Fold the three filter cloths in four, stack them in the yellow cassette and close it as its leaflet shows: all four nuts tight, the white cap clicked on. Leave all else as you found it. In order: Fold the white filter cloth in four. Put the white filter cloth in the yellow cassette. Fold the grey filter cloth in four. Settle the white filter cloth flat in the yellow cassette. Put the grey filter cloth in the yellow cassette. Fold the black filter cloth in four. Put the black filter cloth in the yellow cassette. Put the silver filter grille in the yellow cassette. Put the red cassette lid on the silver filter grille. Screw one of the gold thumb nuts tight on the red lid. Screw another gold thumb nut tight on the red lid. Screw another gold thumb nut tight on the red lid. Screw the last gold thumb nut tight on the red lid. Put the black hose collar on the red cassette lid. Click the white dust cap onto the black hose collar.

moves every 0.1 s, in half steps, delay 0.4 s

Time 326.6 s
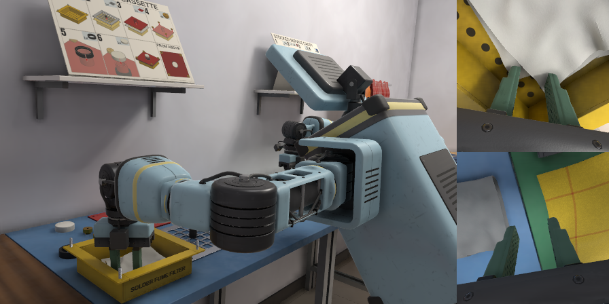C509 R562587598500600500567500574035e633538626 L451601434505600500600495496031e506545383

L500502500
L500504500
L500506500
L500506500
L500506500
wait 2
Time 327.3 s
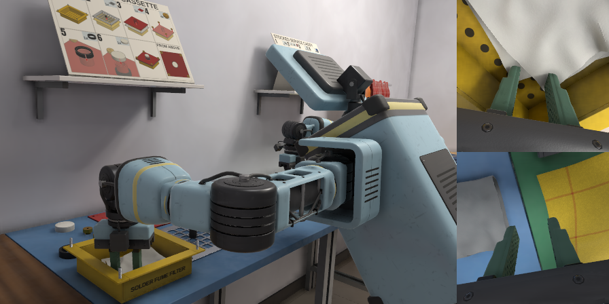C509 R562587598500600500567500574035e633538626 L451602434505600500600495496031e506545383

L500506500500500500497
L497506500
L494504500499500499496
L494506500
L494506500499500499495
L494506500500500497500
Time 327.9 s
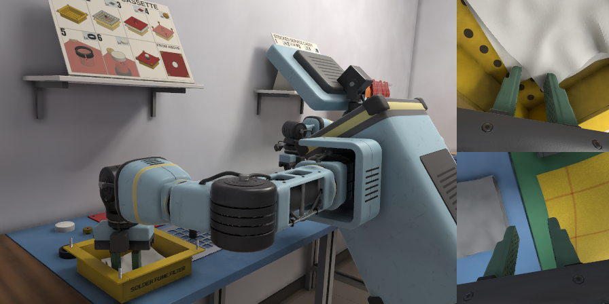C509 R562587598500600500567500574035e633538626 L451603434505600500600495496028e506545383

L493506498500500497495
L493506498
L494506500497500497496
L494506500499500496500
L494506500499500496497
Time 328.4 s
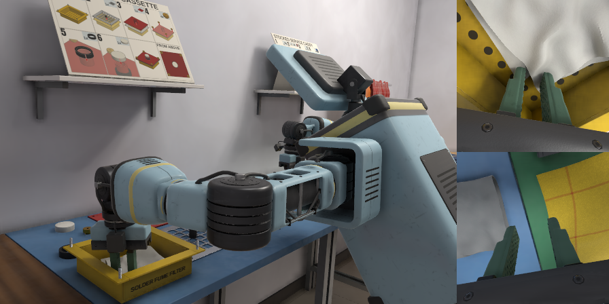C509 R562587598500600500567500574035e633538626 L449603434507600500600493496015e505545384

L494506500
L494506500
hold
hold
hold
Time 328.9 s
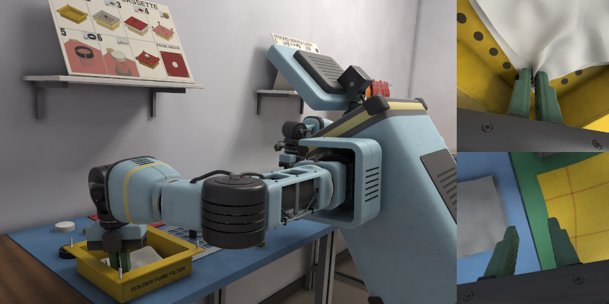C509 R562587598500600500567500574035e633538626 L448603434510600500599490496007e503546386

L499502499
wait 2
L500500500500500500503
L500498500
L500496500500500500505
L500496500
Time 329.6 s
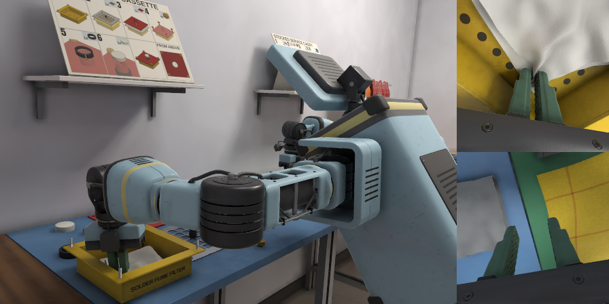C509 R562587598500600500567500574035e633538626 L447603434510600499599490496007e502546386

L500496500
hold
hold
hold
L500488500500500503500
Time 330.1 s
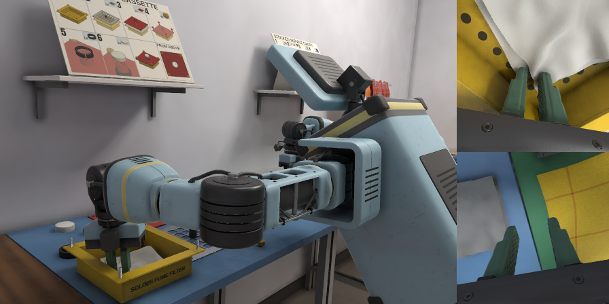C509 R562587598500600500567500574035e633538626 L447602434510599499599490496015e502546386

L499474501501500507500
L497458503501500513500
L500446506501498516505
L503434516501492510500
L510430526500484503503
L520446544499482499500
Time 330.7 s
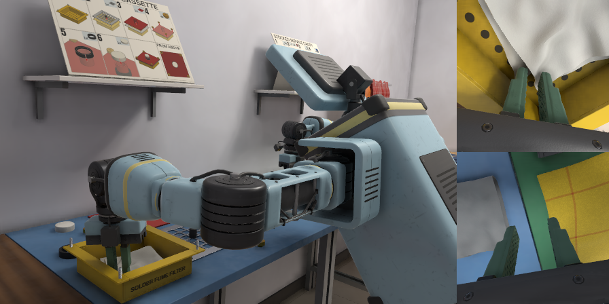C509 R562587598500600500567500574035e633538626 L447598434506600500600494496015e504545385

L534468558499482499504
L545486567500482500500
L549494572500482500504
L550496573501482499500
L549496575501484499503
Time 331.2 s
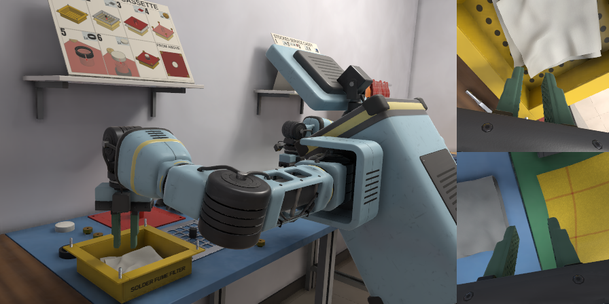C509 R562587598500600500567500574035e633538626 L450582442500600500600500507027e501544387

L547496573501484499500
L550496573500482500503
L549498572500482500500
Re499500501 L547502573500484497500e461494549
L546504575500486497500e458492555
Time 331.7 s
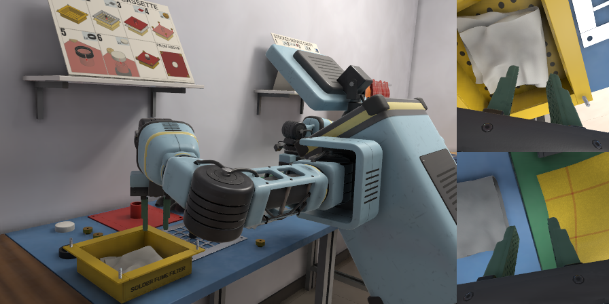C509 R562587598500600500567500574035e633538626 L463580461500600500597500523034e494544393

L546504577500488500504
L547504576500488500500
L547504576501486499500
L547504576501486499500
L546504575500486500504e469490576
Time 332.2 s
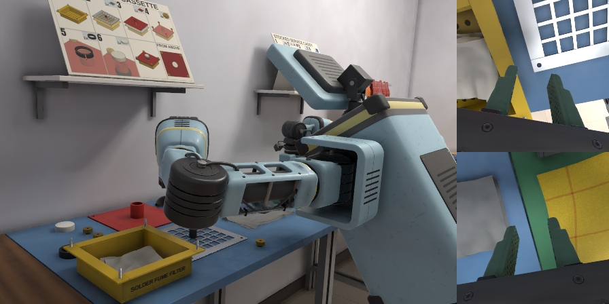C509 R562587598500600500567499574035e633538626 L477581480501600499593500537041e484543407

L546504575500486500500
L546504575500488500500
L546504575500488500500
L546504575500486500504
L546504575501486499500
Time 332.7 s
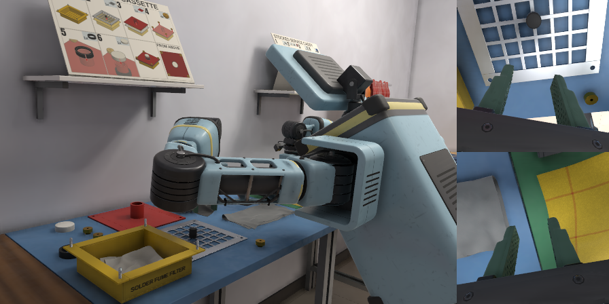C509 R562587598500600501567499574035e633538626 L489582501500600499588500548045e475542428

L546504575503486500500e500490589
L546504575501488501500
L547504576500488500505
L546506575501486499500
L546506575501486499500
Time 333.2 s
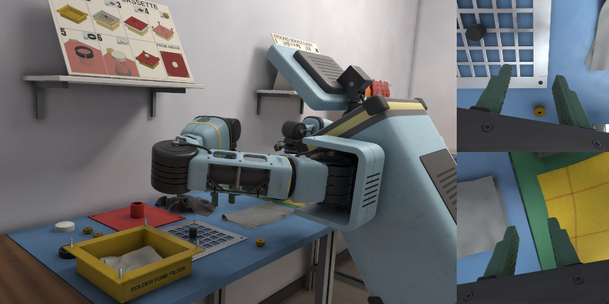C509 R562587598500600501567499574035e633538626 L502583521501600500581500559049e472541453

L546510572500490500500
L550516571500492500500e527496581
L550522568501494501500
L550524568501494501500
L550526568501494499500
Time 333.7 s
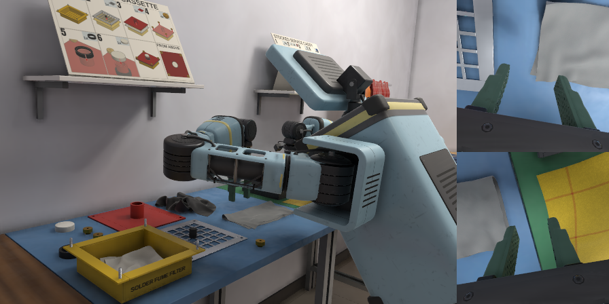C509 R562587598500600501567499574035e633538626 L515584541501600500573500568054e477540477

L548526565501494499500
L538528552
L525530534500498500500
L512530516
L504528504
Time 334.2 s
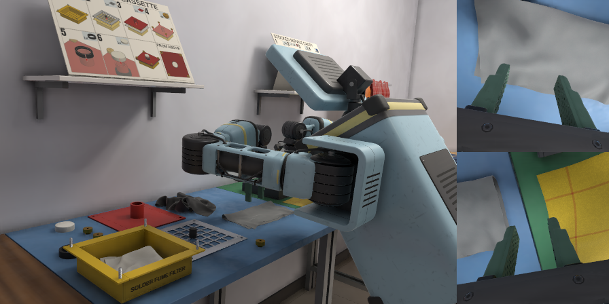C509 R562587598500600501567499574035e633538626 L528590559501600500569500573054e486542496

L500518500
hold
hold
hold
L500502500
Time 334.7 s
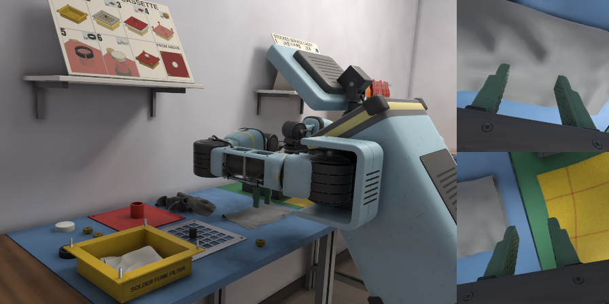C509 R562587598500600500567500574035e633538626 L533598565501600500568500574054e489546501

L500504500
L500508500
L499510501e499498499
L497514500501498501500
L497514500
L500512500
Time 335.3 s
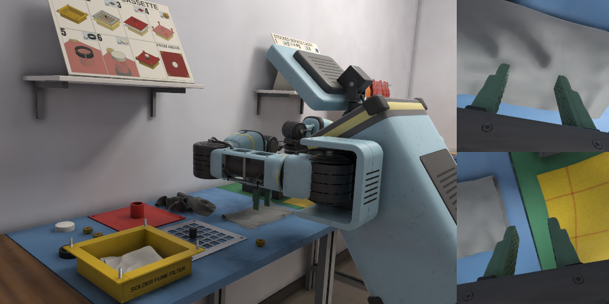C509 R562587598500600500567500574035e633538626 L533599565501600500568500574054e489547501

L500510500
L500510500
L500508500
hold
hold
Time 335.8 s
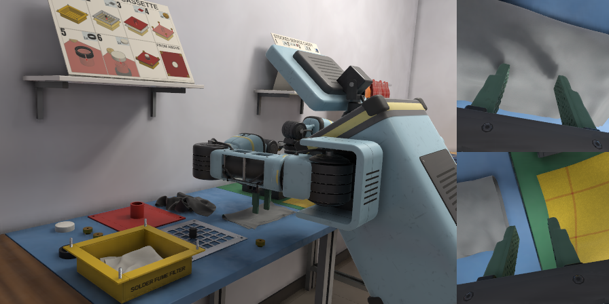C509 R562587598500600500567500574035e633538626 L533602565500600500567500574054e489548501

hold
L500502500
L500506500
L500508500
L500510500
L500510500
L500510500
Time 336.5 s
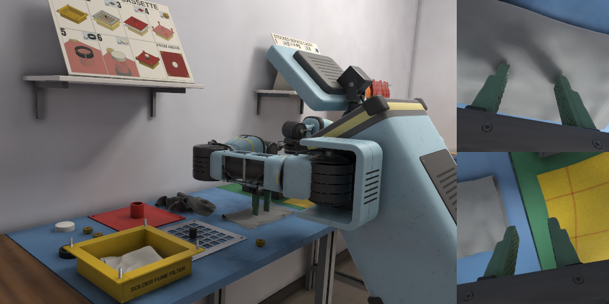C509 R562587598500600500567500574035e633538626 L533604565500600500567500574054e489549501

L500510500
hold
hold
hold
L500510500500500500496
hold
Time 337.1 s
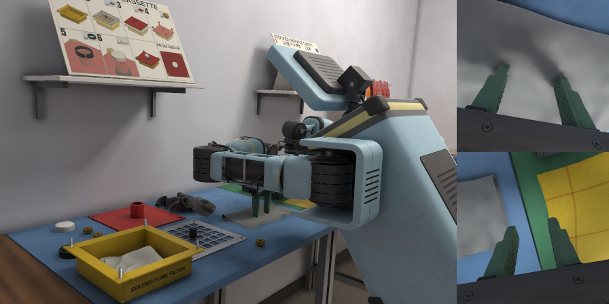C509 R562587597500600501567500574035e633538626 L533605565500600500567500574054e489549501

hold
hold
L500508500500500500495
hold
hold
L499510499
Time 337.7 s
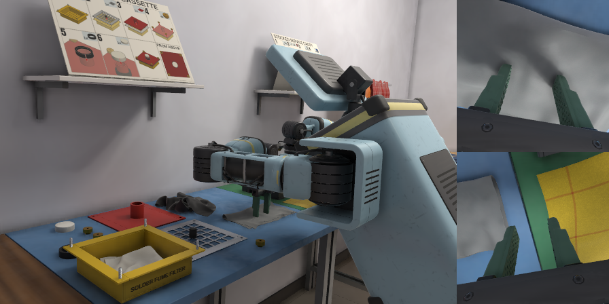C509 R562587597500600500567500574035e633538626 L533605565499600501567500574050e489549501

L499510499500500500496
hold
L500508500
hold
L500510500499500499496
hold
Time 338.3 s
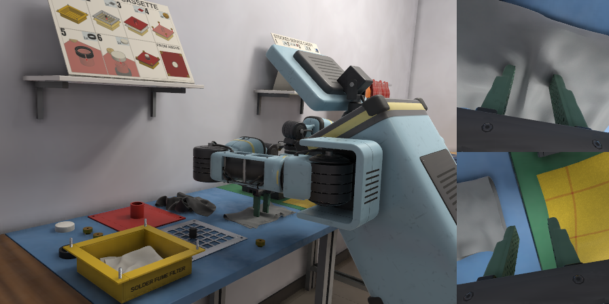C509 R562587598500600501567500574035e633538626 L533605565499600501567500574042e489549501

L499508499500500500497
hold
L499510499500500500497
hold
hold
hold
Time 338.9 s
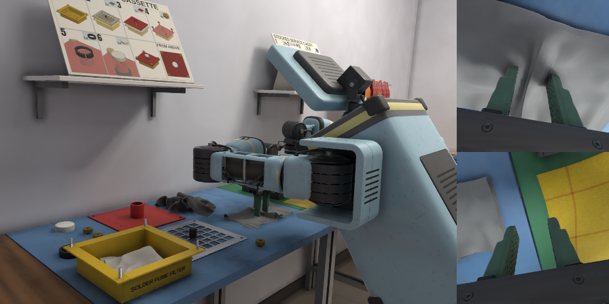C509 R562587598500600500567500574035e633538626 L533605565500600501567500574035e489549501

L500508500500500500497
L500510500500500500497
L500510500500500500497
hold
L499508499499500499497
hold
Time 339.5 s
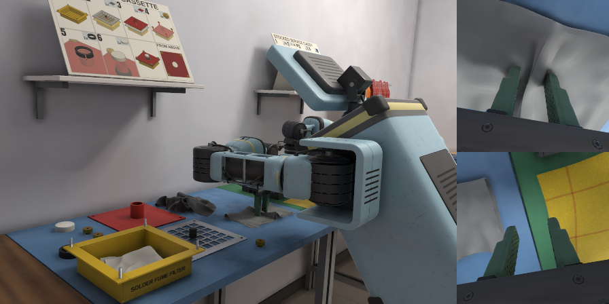C509 R562587597500600501567500574035e633538626 L533605565499600501567500574030e489549501

L500510500500500500500
hold
L499510499500500500496
hold
hold
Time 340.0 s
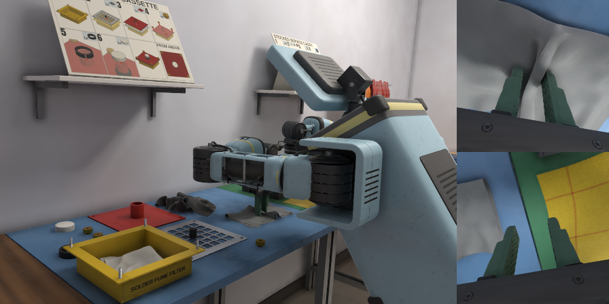C509 R562587598500600500567500574035e633538626 L533605565500600501567500574025e489550501

L500508500
L500510500500500500496
hold
hold
L500508500499500499497
L499508499499500499495
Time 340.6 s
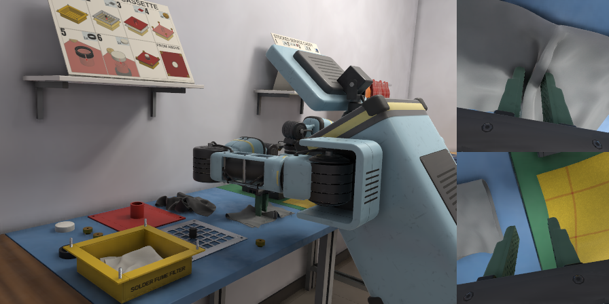C509 R562587597500600500567500574035e633538626 L533605565500600501567500574018e489550501

L500510500500500500500
hold
hold
L500510500500500500496
hold
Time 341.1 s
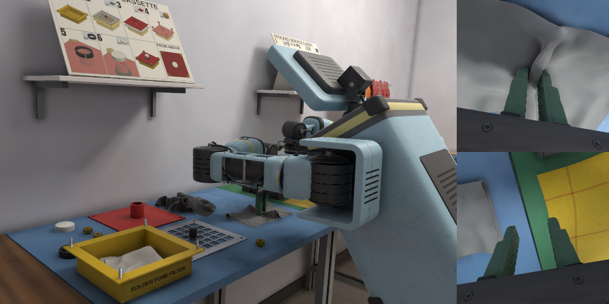C509 R562587597500600501567500574035e633538626 L533605565500600501567500574014e489550501

L500508500
hold
L500510500500500500496
hold
hold
hold
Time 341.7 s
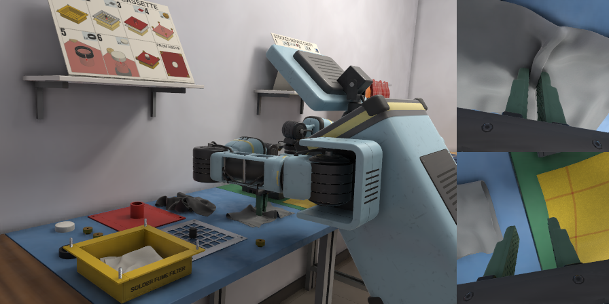C509 R562587597500600500567500574035e633538626 L533605565500600501567500574011e489550501

L500510500499500499495
L500508500499500499495
hold
L499510499
hold
L499510499500500500490
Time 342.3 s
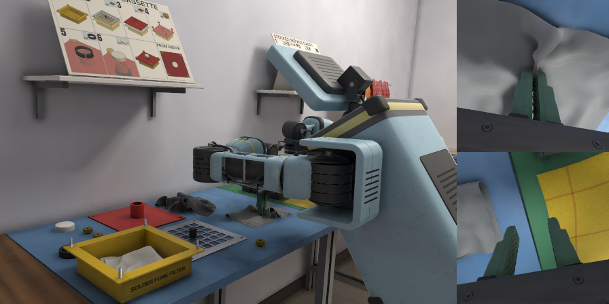C509 R562587598500600501567500574035e633538626 L533605565500600501567500574004e489550501

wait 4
L500498500
L499494499
L500484500
L500472500499500501500
L500460500
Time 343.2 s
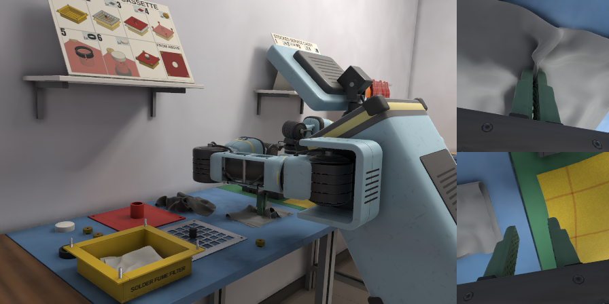C509 R562587598500600500567500574035e633538626 L533605565500600501567499574004e489550501

L500456500
L500454500
L500452500
L500452497
L502452496
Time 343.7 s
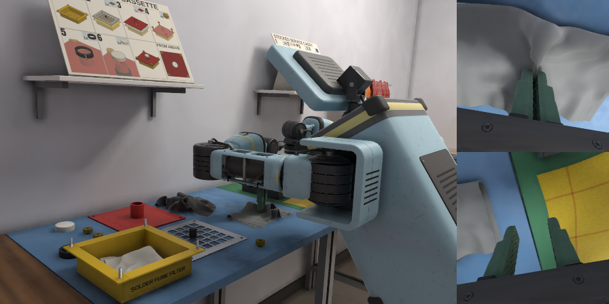C509 R562587598500600500567500574035e633538626 L533598565500600500567500574004e489546501

L500454494e503470500
L500454494e502466496
L498454491e499472496
L495460486e495478488
L493466477
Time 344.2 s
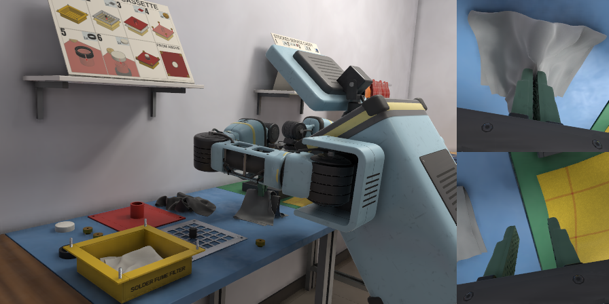C509 R562587598500600500567500574035e633538626 L533585565500600500567500574004e490539501

R499496501500500500500 L490464474500500500500
L490478466
L488476465e485476468
L489480467e487468468
L490482471e490472471
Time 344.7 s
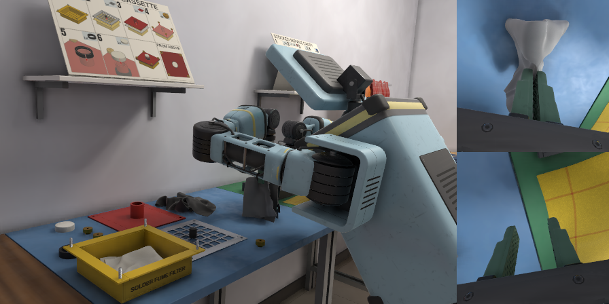C509 R562587598500600500567500574035e633538626 L532574561499600500567500574004e488533497

L493486480
L495492486
L496494493
hold
hold
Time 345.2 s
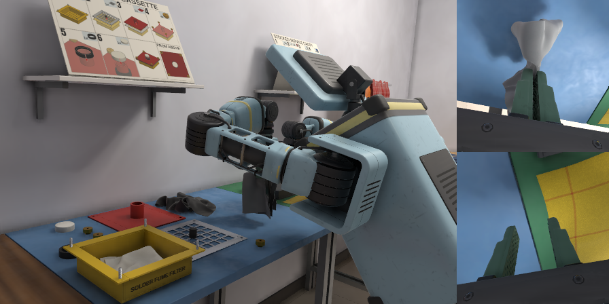C509 R562587598501600500567499574035e633539626 L529569552499600500567501574004e485527490

hold
hold
hold
hold
hold
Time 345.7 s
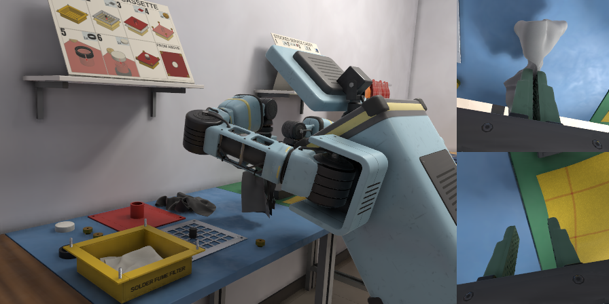C509 R562587598501600500567499574035e633539626 L528568551499600500567501574004e484527489

L499500496
L496498493
L492496488
L491496484501500499500
L488494478
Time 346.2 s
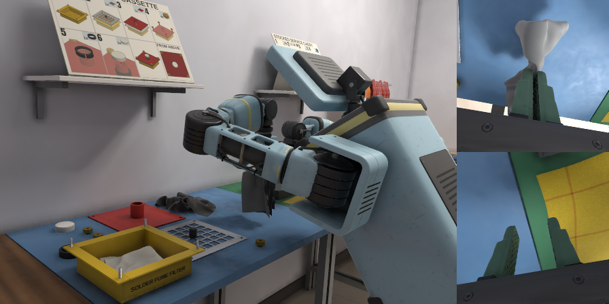C509 R562587598501600500567499574035e633539626 L528568551499600500567501574004e484527489

L486494475
L483492472500500497500
L482490468
L479490462501500499500
L477488459503500497500
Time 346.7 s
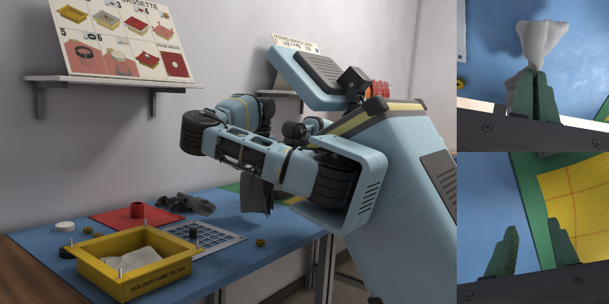C509 R562587598501600500567499574035e633539626 L526567547500600500567500574004e481527484

L475488458
L475490458501500499500
L474492459501500499500
L474492459503500497500e487504441
L472494458503500497500e490504441
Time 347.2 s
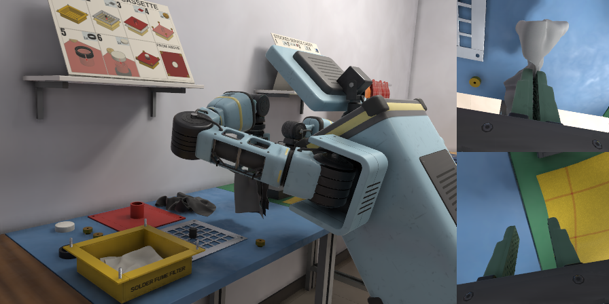C509 R562587598500600500567500574035e633539626 L520564537503600502567497574004e477528472

L471496459503500497500e493506444
L472498460502500496500
L472498460503500494500
L472498460504500496500
L471500459503500497500
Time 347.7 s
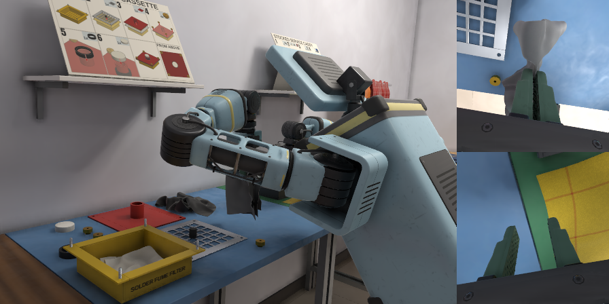C509 R562587598500600500567500574035e633538626 L513562526504600505567493574004e474530457

L471500459503500497500
L469498460503500497500
L469498460503500497500
L472500460504500496500
L472500460504500496500
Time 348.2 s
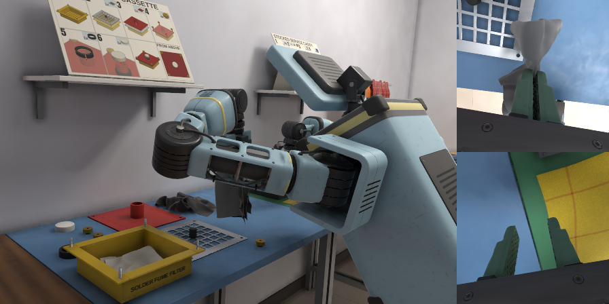C509 R562587598501600500567499574035e633538626 L505562515508599508567489574004e473534441

L471500459503500497500
L471498462503500497500
L471500462504500496500
L471502462504500496500
L471504462504500496500
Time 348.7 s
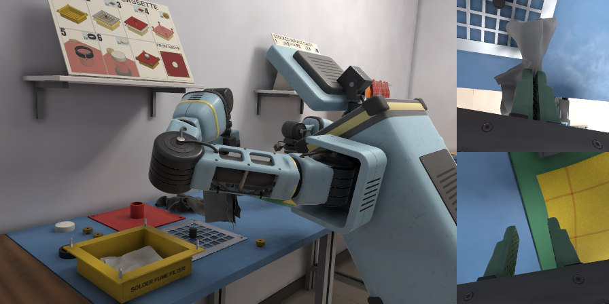C509 R562587598501600500567499574035e633538626 L497561505511599512566484573004e476537427

L471508462506500495500
L471512465507500493500
L471514465507500493500
L472518466507500493500
L470518467507500493500
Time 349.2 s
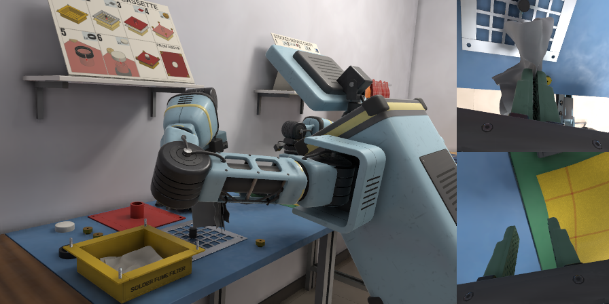C509 R562587598500600500567500574035e633538626 L489562494515598516566478572004e481541413

L469518466507500493500
L469518466507498493500
L472518466507498493500
L473522467506500495500
L473524470506500495500
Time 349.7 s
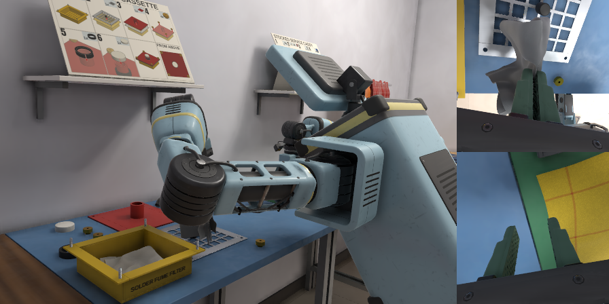C509 R562587598500600500567500574035e633538626 L481566485521595523564469570004e488543402

L473528470506500495500
L473530470504500496500
L473530470506500497500
L473528470
L473526468503500497500
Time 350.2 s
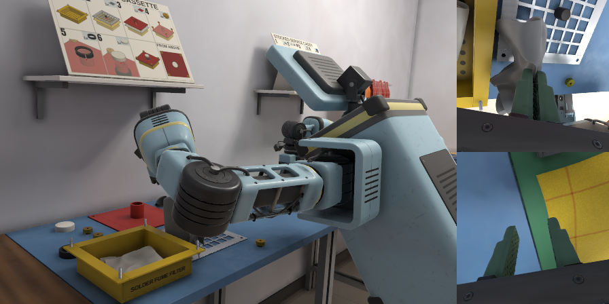C509 R562587598501600500567499574035e633538626 L474572476527592529562461568004e494544394

L472524469
L470522467
L469520466
L469520463
L469520463
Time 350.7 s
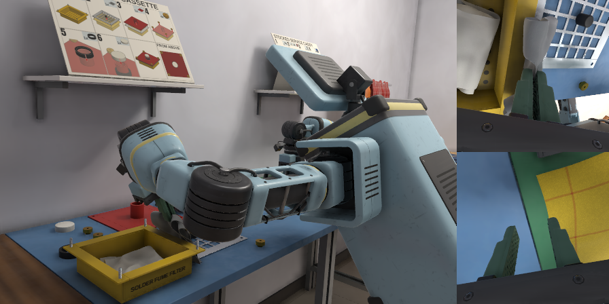C509 R562587598500600500567499574035e633538626 L466580468530590532561456566004e497544390

L468518464
L468518464499500501500
L468518464
L468518464497500503500
L469520466497500503500
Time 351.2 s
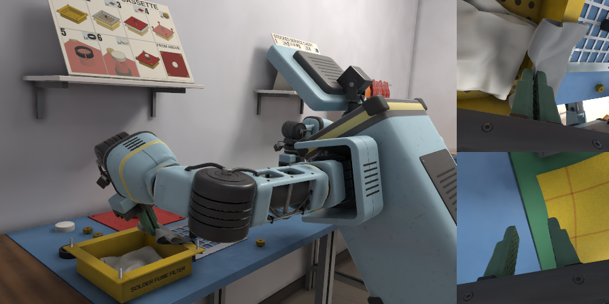C509 R562587598501600500567499574035e633538626 L458585459530590532561456566004e499544389

L469522466496500504500
L472522469496500504500
L476520473494500505500
L480520478494500505500
L483518481494500505500
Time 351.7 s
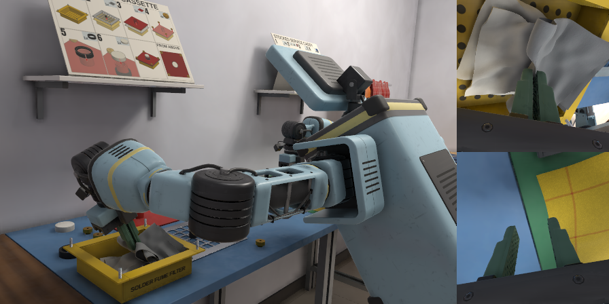C509 R562587598501600500567499574035e633538626 L449590450528591530561458567004e498545390

L485514484493500507500
L489510488494500505500
L492508491496500504500
L495506494497500503500
L497504497
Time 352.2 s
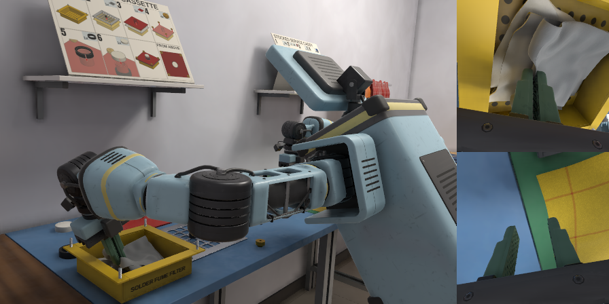C509 R562587598501600500567499574035e633538626 L443596443524594526563465569004e497545390

hold
hold
hold
L501500501500498500510
L503498503500498500509
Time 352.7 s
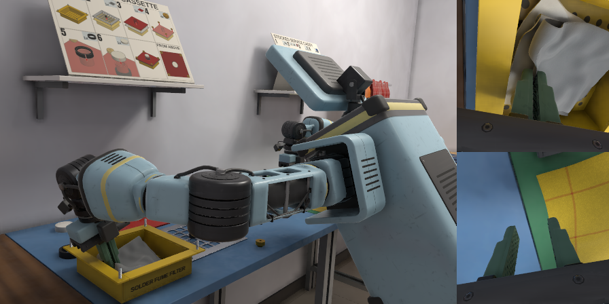C509 R562587598501600500567499574035e633538626 L442597441521595523564469570004e497545390

L503498503500500500500
L503498503500502500504
L504498504
L504498504500500500500
hold
hold
